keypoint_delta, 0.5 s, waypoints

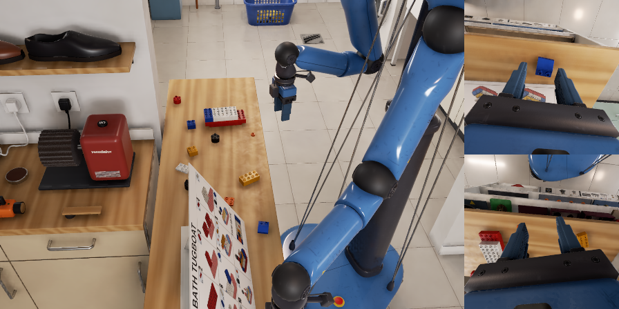R 169 877 1202, 0 100 0, 32 0 -95, 50. L 117 983 471, 1 100 0, -4 0 -100, 49. Base. Camera 1034, 0 67 75, 100 0 0

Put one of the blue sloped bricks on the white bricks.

R499501500 L498510496500500500500500500 B500500500
